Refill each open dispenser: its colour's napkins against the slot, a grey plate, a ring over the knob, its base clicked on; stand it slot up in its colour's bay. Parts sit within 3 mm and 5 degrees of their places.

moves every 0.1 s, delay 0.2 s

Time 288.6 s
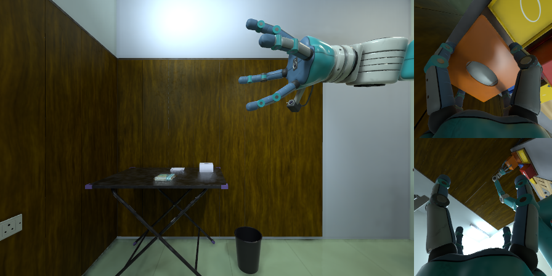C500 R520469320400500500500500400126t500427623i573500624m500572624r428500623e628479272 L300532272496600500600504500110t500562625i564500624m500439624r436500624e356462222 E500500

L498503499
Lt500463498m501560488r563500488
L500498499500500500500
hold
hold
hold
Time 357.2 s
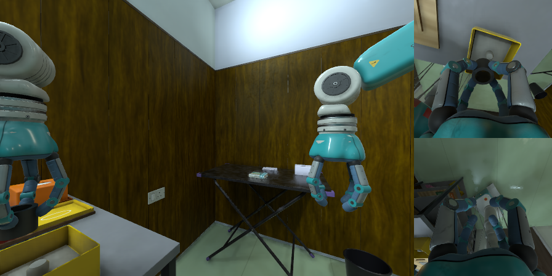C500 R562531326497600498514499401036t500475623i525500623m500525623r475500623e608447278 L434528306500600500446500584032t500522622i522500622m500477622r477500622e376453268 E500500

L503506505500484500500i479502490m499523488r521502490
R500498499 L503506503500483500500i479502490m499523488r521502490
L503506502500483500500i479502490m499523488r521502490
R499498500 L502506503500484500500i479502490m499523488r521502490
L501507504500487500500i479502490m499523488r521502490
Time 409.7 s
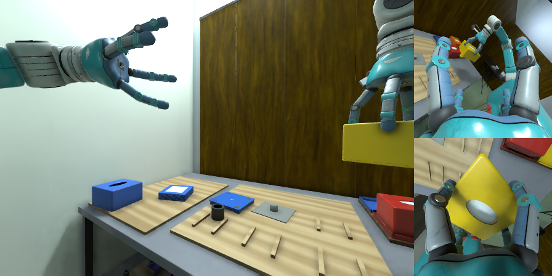C500 R587497319500600500549500413114t500436625i562500625m500564624r438500625e627445258 L481469321600500499500400500126t500573623i573500623m500427623r427500623e375491276 E500500

R534510498505494493500m502436488
R535510498503494496500m502436488
R534510499503494497500m502436488 L500499499
R535510499503494498500m502436488
R534509498502494498500m502436488e509506483
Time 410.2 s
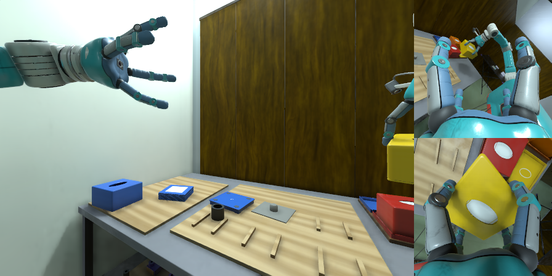C500 R606503319516598512559501419114t500436625i562500625m500564624r438500625e634450249 L480469321600500499500400500126t500573623i573500623m500427623r427500623e375491276 E500500

R535509498502494497500m502436488e508505483
R534509499503494497500m502436488
R534510498503494498500m502436488
R535510498502494498500m502436488
R535509498502494497500m502436488
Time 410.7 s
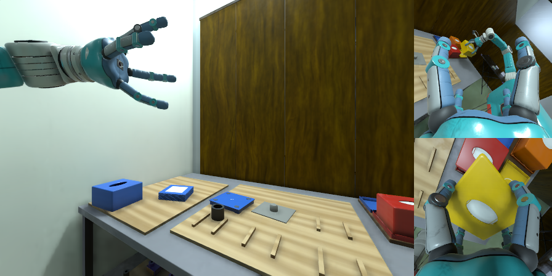C500 R627510319518596520569502428114t500436625i562500625m500564624r438500625e640455238 L480469321600500499500400500126t500573623i573500623m500427623r427500623e375491276 E500500

R534509499503494498500m502436488
R534509499502494499500m502436488
R535509499497494502500m502436488
R535509499492494505500m502436488
R535511500488495507500m502436488
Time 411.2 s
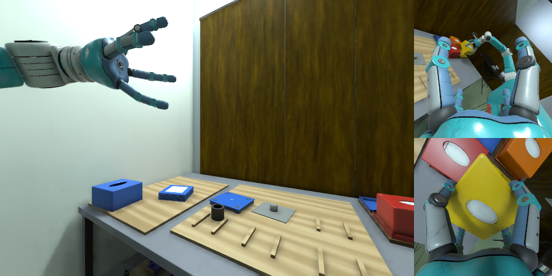C500 R644516319519595525576502436114t500436625i562500625m500564624r438500625e642458233 L480469321600500499500400500126t500573623i573500623m500427623r427500623e375491276 E500500

R534513500486495509500m502436488
R529518500488495508500m502436488e491507535
R524524500490496506500m502436488e490511534
R516525499494498503500m502436488
R508525499497499501500m502436488
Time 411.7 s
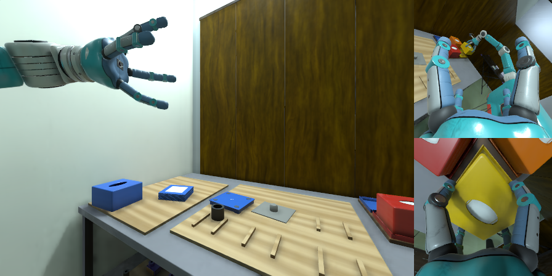C500 R662525318503600505582501443114t500436625i562500625m500564624r438500625e640461246 L480469321600500500500400500126t500573623i573500623m500427623r427500623e375491275 E500500

R502516499m502436488
R500507499m502436488
R500501499m502436488
Rm502436488
Rm502436488
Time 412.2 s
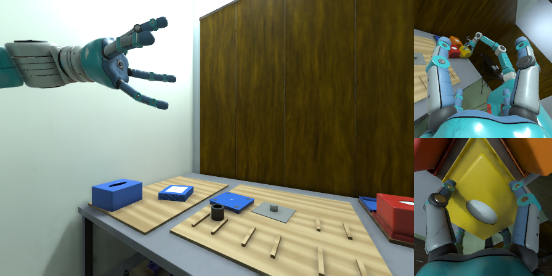C500 R666536318499600499584500445114t500436625i562500625m500564624r438500625e638466254 L480469321600500499500400500126t500573623i573500623m500427623r427500623e375491275 E500500

Rm502436488
Rm502436488
Rm502436488
Rm502436488
Rm502436488
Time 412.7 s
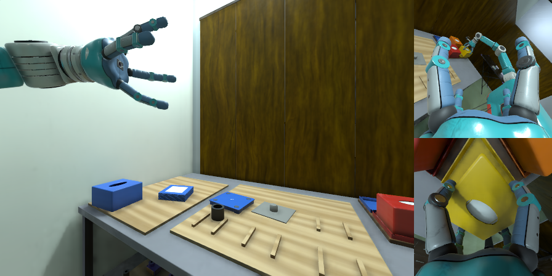C500 R666537318499600499584500445114t500436625i562500625m500564624r438500625e638466254 L480469321600500499500400500126t500573623i573500623m500427623r427500623e375491276 E500500

Rm502436488
Rm502436488
Rm503436488
R500497499m503436488
Rm503436488
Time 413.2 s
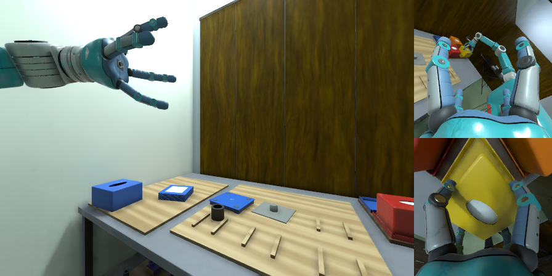C500 R666537318499600499584500445114t500436625i562500625m500564624r438500625e638466254 L480469321600500499500400500126t500573623i573500623m500427623r427500623e375491276 E500500

Rm503436488
Rm503436488
Rm503436488r555500491
R499498500m503436488
R498498501m503436488
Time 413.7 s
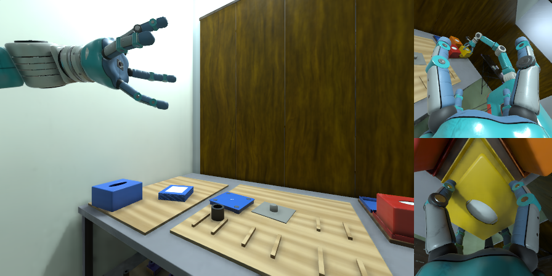C500 R666537318499600499584500445114t500436625i562500625m500564624r438500625e638466254 L480469321600500499500400500126t500573623i573500623m500427623r427500623e375491276 E500500

R497499504m503436488
R495501508500499500500m503436488
R494504511m503436488
R494506511m503436488
R495507509m503436488
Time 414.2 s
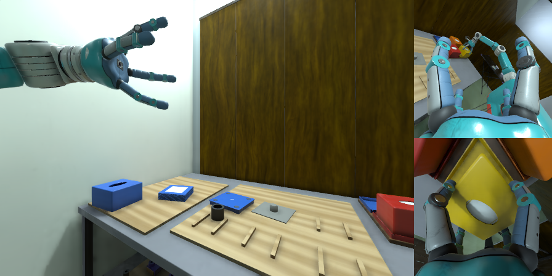C500 R665537321499600499584500446114t500436625i562500625m500564624r438500625e637467256 L480469321600500499500400500126t500573623i573500623m500427623r427500623e375491276 E500500

R497508504500499500500m503436488
R499506501m503436488
R500503499m503436488
R501500499500500500500m503436488
R503499499m503436488
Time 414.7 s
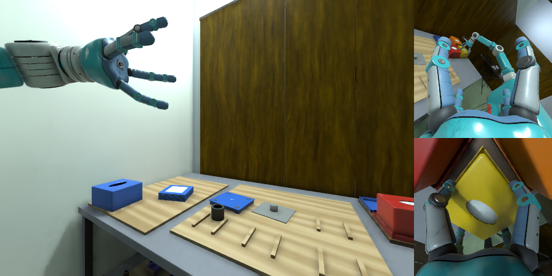C500 R663542325499600499584500447114t500436625i562500625m500564624r438500625e635470261 L480469321600500499500400500126t500573623i573500623m500427623r427500623e375491275 E500500

R504499499m503436488
R503500499m503436488
Rm503436488
Rm503436488
Rm503436488
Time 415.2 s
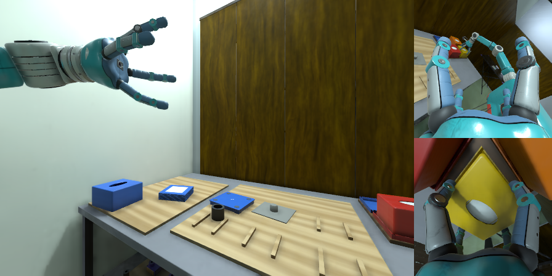C500 R663542325499600499584500446114t500436625i562500625m500564624r438500625e635471261 L480469321600500499500400500126t500573623i573500623m500427623r427500623e375491276 E500500

Rm503436488
Rm503436488
R502501498m503436488
R502503499m503436488
R501503499m503436488
R501504499m503436488
Rm503436488
R501504499m503436488
Rm503436488
Rm503436488
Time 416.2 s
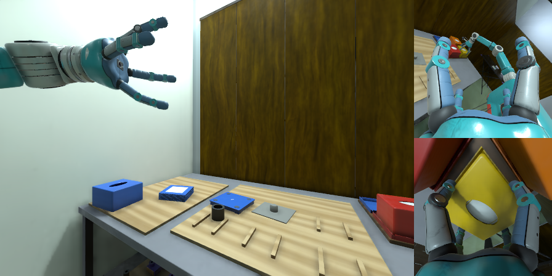C500 R663543325499600500584500446114t500436625i562500625m500564624r438500625e635471261 L480469321600500499500400500126t500573623i573500623m500427623r427500623e376491276 E500500

Rm503436488
R501502499t500521502i470500501m502466501r529500501
R500500499t500499500i500500501m500500501r500500501
R499498499500500500500t500499500i501500500m500501500r499500500
Rt500498500i502500500m500502500r498500500
Rt500497500i503500500m500502500r497500500
Rt500493499i505500500m500503500r495500500
R500496499i506500499m500504499r494500499
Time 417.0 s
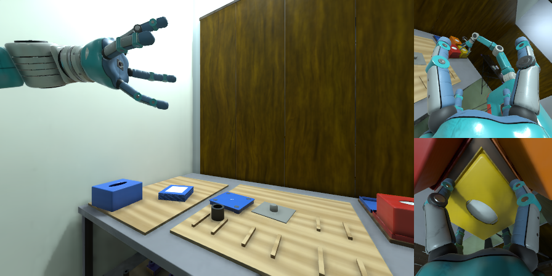C500 R663543325500600500584500446120t500434624i565500624m500567624r436500625e635470260 L480469321600500499500400500126t500573623i573500623m500427623r427500623e375491276 E500500

R500492499i505500499r495500499
R500483499t500499500
R500474499m500502500r498500499
R500472499t500501500
R500480499i501500500
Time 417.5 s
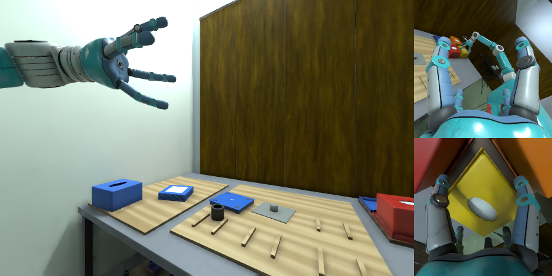C500 R663539325500600499584500446126t500427623i571500624m500571623r429500624e635469260 L480469321600500499500400500126t500573623i573500623m500427623r427500623e375491276 E500500

R500489499r499500500
hold
hold
hold
hold
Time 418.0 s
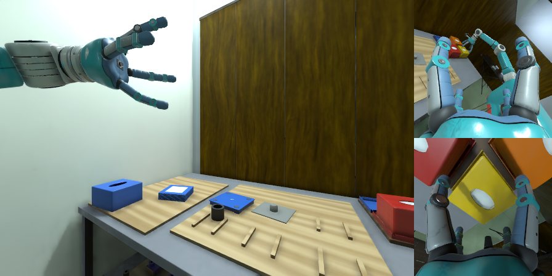C500 R663531325500600499584500446126t500428623i573500623m500573623r427500623e635466259 L480469321600500499500400500126t500573623i573500623m500427623r427500623e375491276 E500500

hold
hold
R500500500
hold
hold
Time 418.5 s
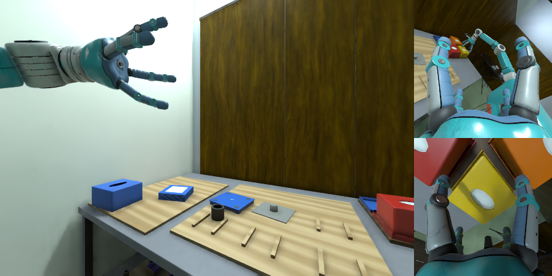C500 R663531325500600499584500446126t500428623i573500623m500573623r427500623e635466259 L480469321600500499500400500126t500573623i573500623m500427623r427500623e375491276 E500500

R500498499
R499498499 L499499499
B501499494
L499498499 B501499484
R500499499 B502498473
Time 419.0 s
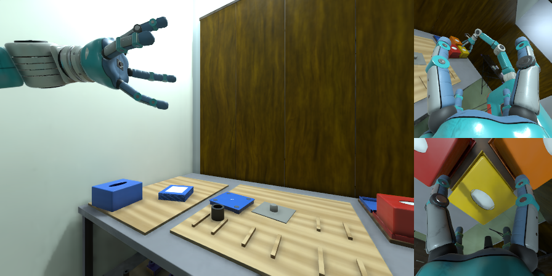C500 R663531325500600499584500446126t500428623i573500623m500573623r427500623e635466259 L480469321600500499500400500126t500573623i573500623m500427623r427500623e375491276 E500500

R501498496 L501498497 B503497461
B504496453
L501500502 B504494447
B505493441
R501499499 B505490438
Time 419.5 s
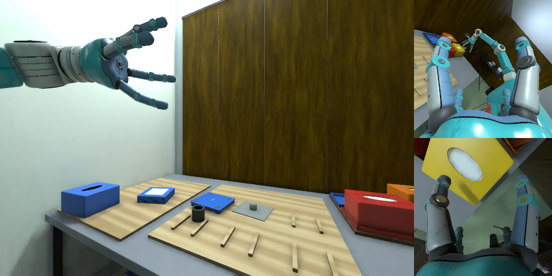C500 R663531325500600499584500446126t500428623i573500623m500573623r427500623e635466259 L480469321600500499500400500126t500573623i573500623m500427623r427500623e375491276 E500500

L501499500500501500500 B504488436
B504485435
B504482433
B505479437
B504476445
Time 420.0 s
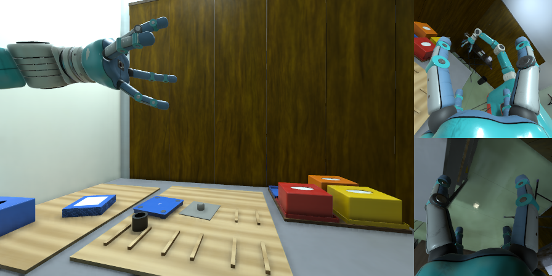C500 R663531325500600499584500446126t500428623i573500623m500573623r427500623e635466259 L480469321600500498500400500126t500573623i573500623m500427623r427500623e376491276 E500500

B503474451
B502471457
B502468463
R500499501 B502466469
B502465475
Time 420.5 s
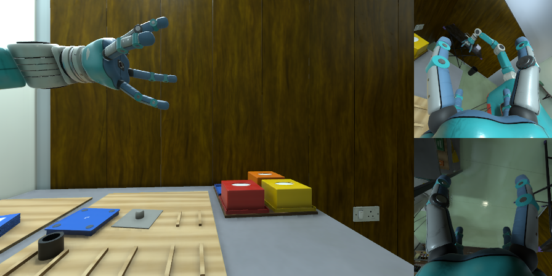C500 R663531325500600500584500446126t500428623i573500623m500573623r427500623e636466259 L481469321600500498500400500126t500573623i573500623m500427623r427500623e376491276 E500500

B502464480
L499498497501499500500 B502463485
hold
L499498499500500500500
R500499500 L500499500
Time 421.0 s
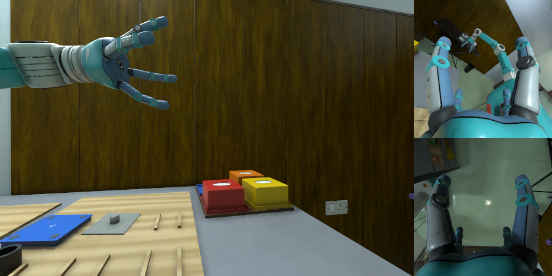C500 R663531325499600499584500446126t500428623i573500623m500573623r427500623e635466258 L480469321600500499500400499126t500573623i573500623m500427623r427500623e375491276 E500500

hold
hold
hold
hold
R500499500
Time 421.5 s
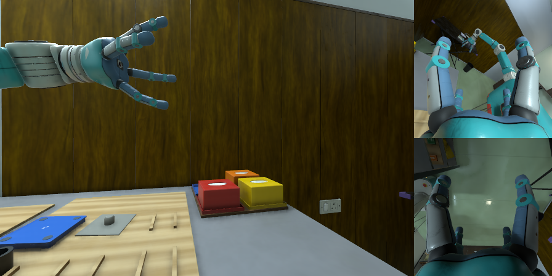C500 R663531325500600499584500446126t500428623i573500623m500573623r427500623e635466259 L480469321600500499500400499126t500573623i573500623m500427623r427500623e375491276 E500500

hold
hold
L496500499500500501500t500499500i498500500m500503501r502500500 B500500500
L491503499499500503500t500492503i488500504m500513504r512500504
L481508496498500507500t500497500i498500500m500503500r503500500
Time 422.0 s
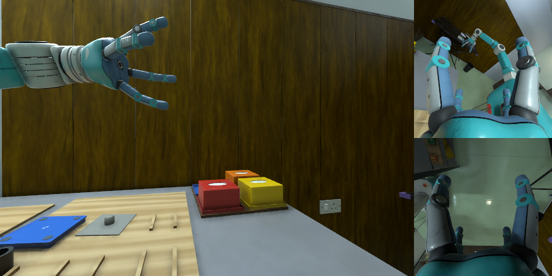C500 R663531325500600499584500446126t500428623i573500623m500573623r427500623e635466259 L480469321600500499500400500126t500573623i573500623m500427623r427500623e375491276 E500500

R495499506500499500500 L464515501497499512500t500492502i489500503m500512503r511500503
R495499507 L453522502496499515500t500502498i503500498m500496498r497500498
R500498499 L453521497496499516500t500495501i491500502m500509502r509500502
R504498494 L456521498496499516500t500504499i506500498m500493498r494500498
R503499495 L456523502495499517500t500503499i505500498r495500498
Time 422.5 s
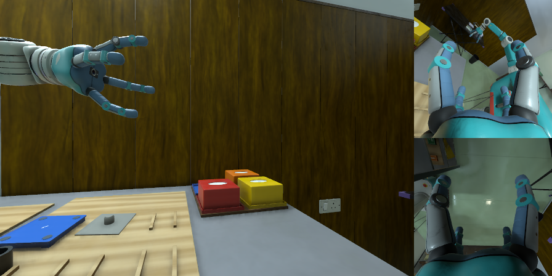C500 R662531326500600499585500447126t500428623i573500623m500573623r427500623e635466260 L463478321598519500519402505118t500567624i565500625m500436625r435500625e366484265 E500500

R501499498 L455524504495499517500
L454522501496499516500e493486486
R500498498 L453522500496498517500m500499499
L453522500497497517500
L454523501497497517500
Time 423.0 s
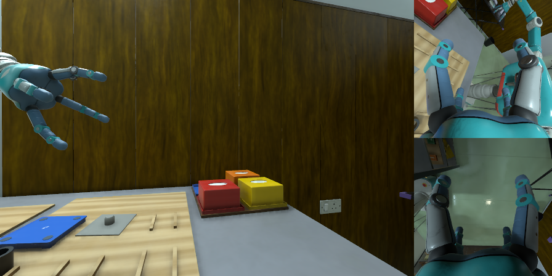C500 R663531325500600499584500446126t500428623i573500623m500573623r427500623e635466259 L440491322589546499545412513126t500570623i569500623m500431624r431500624e362479258 E500500

L454523501496497517500
L454523501496497516500
L454523500497497517500
L454523500498497517500
L454523501498496517500
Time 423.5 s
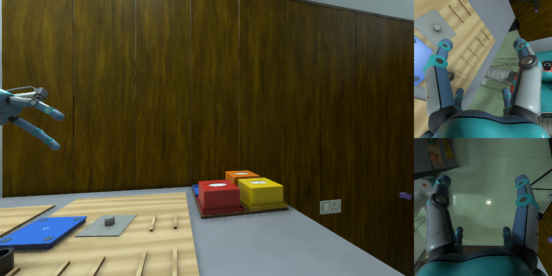C500 R663532325500600499584500446126t500428623i573500623m500573623r427500623e635466259 L414505323570571499569431522126t500570623i570500623m500430623r430500623e360476253 E500500

L453523501497496517500
L454523501498496517500
L455523501498495517500
L454523501499495517500
L454524501499496517500
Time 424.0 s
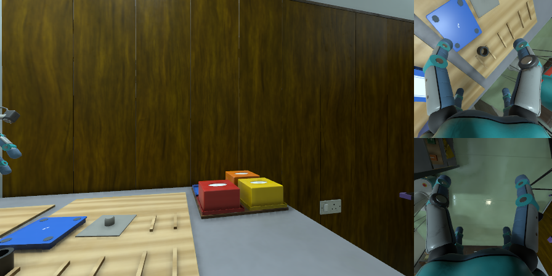C500 R663532325500600499584500446126t500428623i573500623m500573623r427500623e635466259 L385521323542591499587461531126t500570623i570500623m500430623r430500623e359475251 E500500

L454525501499496516500
L455527501499495516500
L458529500500495515500
Re500501500 L466533500500496513500e501507503
L475533500500498510500
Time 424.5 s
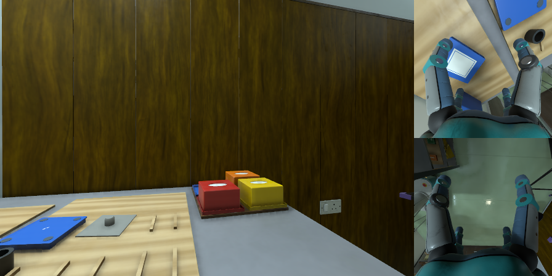C500 R663532325500600499584500446126t500428623i573500623m500573623r427500623e635466259 L359535324512599499591489540126t500570623i570500623m500430623r430500623e359479252 E500500

L486523501500499506500
L495511500
L499503499
L500500499
hold
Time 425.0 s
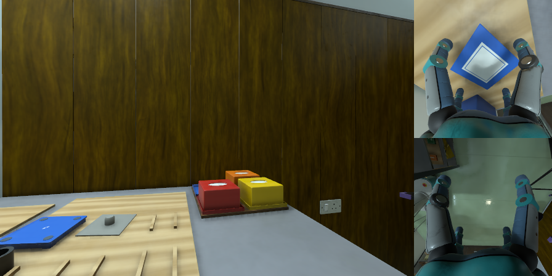C500 R663531325500600499584500446126t500428623i573500623m500573623r427500623e635466259 L349548324500600499591500542126t500570623i570500623m500430623r430500623e360481254 E500500

hold
hold
hold
hold
hold
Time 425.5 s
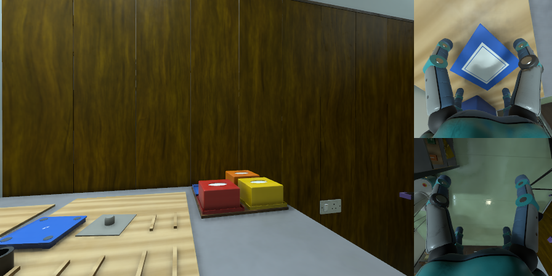C500 R663531325500600499584500446126t500428623i573500623m500573623r427500623e635466259 L349548324500600499591500542126t500570623i570500623m500430623r430500623e360482254 E500500

L501498500
hold
hold
hold
L500501499
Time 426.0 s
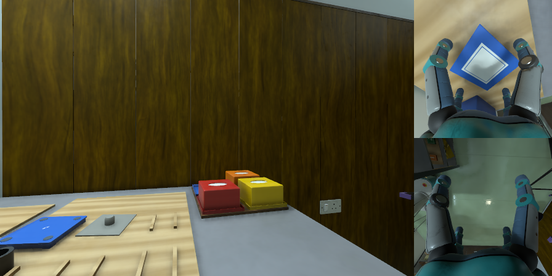C500 R663531325500600499584500446126t500428623i573500623m500573623r427500623e635466259 L349548324500600499591500542126t500570623i570500623m500430623r430500623e360481254 E500500

L501503499501500500500
L502507498
L502510498
L501511499
L500509500
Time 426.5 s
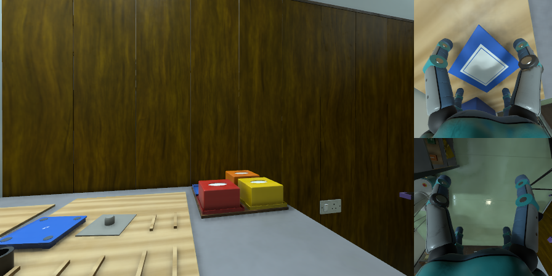C500 R663531325500600499584500446126t500428623i573500623m500573623r427500623e635466259 L350551324500600500591500542126t500570623i570500623m500430623r430500623e360483254 E500500

L500506500
L500503499
L500501499
hold
Lt500495500i496500500m500505500r504500500
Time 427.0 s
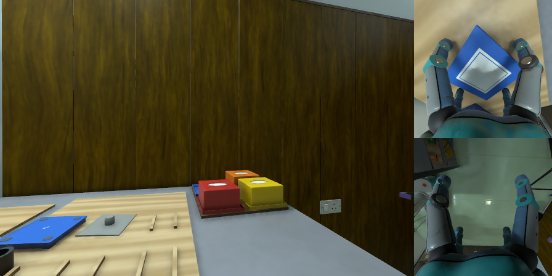C500 R663531325500600499584500446126t500428623i573500623m500573623r427500623e635466259 L350555324500600500591500542126t500570623i570500623m500430623r430500623e360484254 E500500

Lt500487500i488500500m500513500r512500500
hold
Lt500491500i490500500m500510500r510500500
Lt500498500i496500500m500500501r500500499
Lt500503501i496500501m500506501r504500501
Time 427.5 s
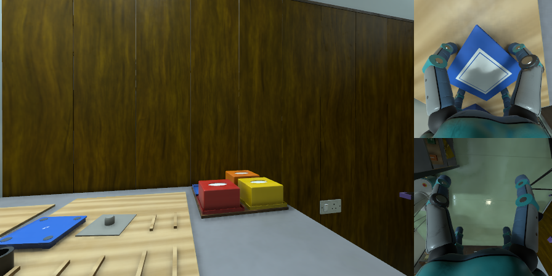C500 R663531325500600499584500446126t500428623i573500623m500573623r427500623e635466259 L350555324500600500591500542106t500560623i560500624m500440623r440500624e360484254 E500500

Lt500498501i489500501m500514501r512500501
Lt500492502i482500501m500521500r520500501
Li481500500
hold
Lm500519500
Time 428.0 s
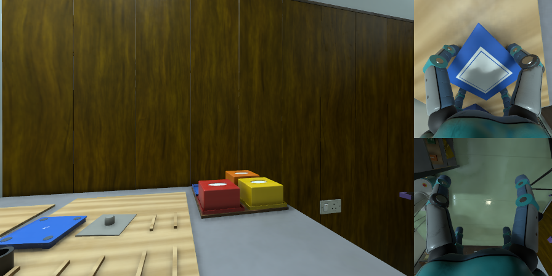C500 R663531325500600499584500446126t500428623i573500623m500573623r427500623e635466259 L350555324500600500591500542103t500560624i557500624m500443623r442500623e360484254 E500500

Li484500501
Lt500491501
R500498499t500503500i497500500m500497500r503500500 L500498499
R497493499500500501500t500504502i494500502m500494502r506500502 L500494499
R493486499500500502500t500502500i498500500m500498500r502500500 L501488499500499500500
